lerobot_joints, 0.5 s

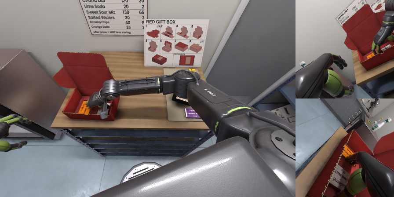R joints 66 12 -88 84 51 -47 9, 492 104 874, 17 -5 -98, 39 92 2, 96, tips 15 -14 122, 21 104 125, 4 107 125, -12 107 121, -28 105 102. L joints -51 61 43 136 55 -34 16, 382 345 1016, 41 -11 -91, -88 23 -42, 57, tips 15 -11 125, 23 -83 126, 6 -83 125, -10 -40 66, -21 -39 59. Torso joints 474. Base. Head -20 54. Camera 91 -22 1433, 55 -20 -81, -34 -94 0
{"right_j1.pos": 66.0, "right_j2.pos": 11.6, "right_j3.pos": -88.5, "right_j4.pos": 83.8, "right_j5.pos": 50.9, "right_j6.pos": -47.2, "right_j7.pos": 9.4, "right_grip.pos": 100, "right_thumb_x.pos": 14.6, "right_thumb_y.pos": -14.0, "right_thumb_z.pos": 121.6, "right_index_x.pos": 21.1, "right_index_y.pos": 104.2, "right_index_z.pos": 124.7, "right_middle_x.pos": 4.0, "right_middle_y.pos": 106.8, "right_middle_z.pos": 125.2, "right_ring_x.pos": -12.3, "right_ring_y.pos": 106.9, "right_ring_z.pos": 121.3, "right_little_x.pos": -28.2, "right_little_y.pos": 104.7, "right_little_z.pos": 102.0, "left_j1.pos": -51.1, "left_j2.pos": 60.7, "left_j3.pos": 43.4, "left_j4.pos": 136.5, "left_j5.pos": 54.8, "left_j6.pos": -34.5, "left_j7.pos": 16.4, "left_grip.pos": 59, "left_thumb_x.pos": 15.2, "left_thumb_y.pos": -10.9, "left_thumb_z.pos": 124.6, "left_index_x.pos": 23.4, "left_index_y.pos": -82.6, "left_index_z.pos": 125.6, "left_middle_x.pos": 6.3, "left_middle_y.pos": -82.8, "left_middle_z.pos": 125.5, "left_ring_x.pos": -10.0, "left_ring_y.pos": -40.2, "left_ring_z.pos": 65.9, "left_little_x.pos": -21.1, "left_little_y.pos": -39.4, "left_little_z.pos": 59.2, "t1.pos": 473.6, "forward.pos": 0.0, "left.pos": 0.0, "turn_left.pos": 0.0, "pan.pos": -19.6, "tilt.pos": 54.0}

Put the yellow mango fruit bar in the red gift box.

{"right_j1.pos": 73.9, "right_j2.pos": 14.0, "right_j3.pos": -85.0, "right_j4.pos": 92.6, "right_j5.pos": 56.0, "right_j6.pos": -55.9, "right_j7.pos": 13.5, "right_grip.pos": 100, "right_thumb_x.pos": 15.4, "right_thumb_y.pos": -11.8, "right_thumb_z.pos": 123.1, "right_index_x.pos": 21.6, "right_index_y.pos": 105.7, "right_index_z.pos": 124.3, "right_middle_x.pos": 4.1, "right_middle_y.pos": 107.0, "right_middle_z.pos": 125.2, "right_ring_x.pos": -12.3, "right_ring_y.pos": 106.1, "right_ring_z.pos": 121.5, "right_little_x.pos": -28.3, "right_little_y.pos": 105.2, "right_little_z.pos": 102.0, "left_j1.pos": -51.1, "left_j2.pos": 60.7, "left_j3.pos": 43.2, "left_j4.pos": 136.5, "left_j5.pos": 54.7, "left_j6.pos": -34.4, "left_j7.pos": 16.3, "left_grip.pos": 59, "left_thumb_x.pos": 14.8, "left_thumb_y.pos": -11.7, "left_thumb_z.pos": 124.5, "left_index_x.pos": 23.4, "left_index_y.pos": -82.8, "left_index_z.pos": 125.7, "left_middle_x.pos": 5.9, "left_middle_y.pos": -83.0, "left_middle_z.pos": 125.4, "left_ring_x.pos": -10.0, "left_ring_y.pos": -40.1, "left_ring_z.pos": 65.8, "left_little_x.pos": -21.5, "left_little_y.pos": -39.5, "left_little_z.pos": 58.5, "t1.pos": 474.4, "forward.pos": -0.1, "left.pos": 0.3, "turn_left.pos": 0.0, "pan.pos": -19.6, "tilt.pos": 54.0}
